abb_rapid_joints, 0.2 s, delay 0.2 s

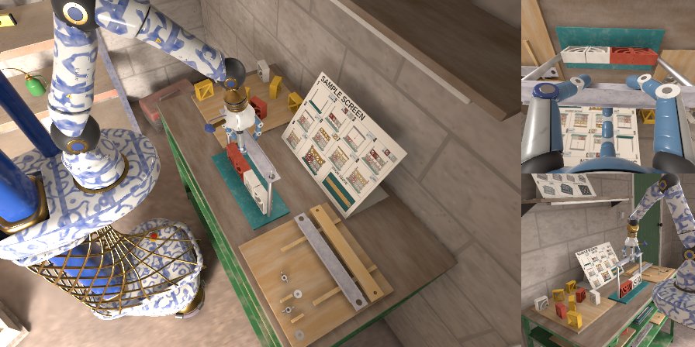R joints 6 18 -14 113 8 44 -86, 472 -133 241, 10 -2 -99, 48 88 3, 56, tips 0 -37 146, 31 20 146, -29 16 148. Torso joints 584. Base. Camera 196 -733 992, 28 51 -81, 88 -48 0
MoveAbsJ [6.2,18.3,-14.2,112.7,7.7,44.0,-86.3], vmax, fine, tool0;
g_MoveTo 55.5;
Set_thumb [0.0,-36.9,146.4];
Set_index [31.3,20.4,145.8];
Set_middle [-29.2,15.6,148.3];
Set_torso [583.8];
Set_base [0.0,0.0,0.0];

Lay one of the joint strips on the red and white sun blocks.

MoveAbsJ [6.7,20.0,-13.6,113.9,8.5,41.0,-86.9], vmax, fine, tool0;
g_MoveTo 40.9;
Set_thumb [0.0,-30.4,144.9];
Set_index [21.8,21.5,143.8];
Set_middle [-11.5,4.7,141.7];
Set_base [-0.1,-0.2,0.0];
